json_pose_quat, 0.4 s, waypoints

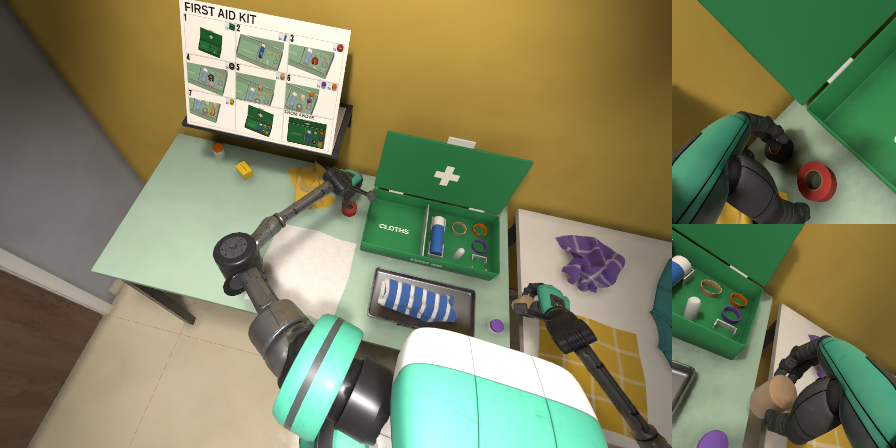R 473 -207 143, 12 1 -99, 99 3 12, 33, tips 15 21 124, 24 70 125, 6 69 125, -10 43 56, -22 42 51. L 587 382 90, 0 0 -100, -100 -3 0, 73, tips 15 -3 124, 24 -91 125, 7 -91 125, -10 -40 66, -22 -39 59. Base. Camera -14 181 1019, 45 18 -87, 46 -89 5
{"right": {"position": [0.473, -0.207, 0.143], "rotation": [0.038, 0.694, 0.718, 0.045], "gripper": 0.033, "thumb": [0.015, 0.021, 0.124], "index": [0.024, 0.070, 0.125], "middle": [0.006, 0.069, 0.125], "ring": [-0.010, 0.043, 0.056], "little": [-0.022, 0.042, 0.051]}, "left": {"position": [0.587, 0.382, 0.090], "rotation": [0.000, 0.717, -0.697, 0.001], "gripper": 0.073, "thumb": [0.015, -0.003, 0.124], "index": [0.024, -0.091, 0.125], "middle": [0.007, -0.091, 0.125], "ring": [-0.010, -0.040, 0.066], "little": [-0.022, -0.039, 0.059]}, "base": [0.000, 0.000, 0.000]}

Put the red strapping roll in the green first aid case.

{"right": {"gripper": 0.018, "thumb": [0.017, 0.041, 0.119], "index": [0.023, 0.059, 0.122], "middle": [0.006, 0.061, 0.122], "little": [-0.021, 0.041, 0.051]}, "left": {"position": [0.585, 0.379, 0.023], "rotation": [-0.005, 0.717, -0.697, 0.000], "middle": [0.006, -0.090, 0.125], "ring": [-0.010, -0.040, 0.065], "little": [-0.021, -0.039, 0.059]}}
